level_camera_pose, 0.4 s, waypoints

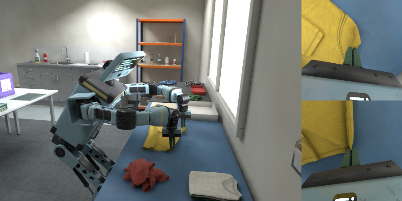R 140 631 1224, 7 100 -1, 98 -7 -16, 4. L 245 618 1519, 5 100 0, 99 -5 -15, 4. Base. Camera 662, 0 27 96, 100 -2 0
R535658556507600499598493484004 L561654630505600500599495485004 B500500500

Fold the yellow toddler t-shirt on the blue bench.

R533653556517598497597483484006 L555647631512599498598488485005
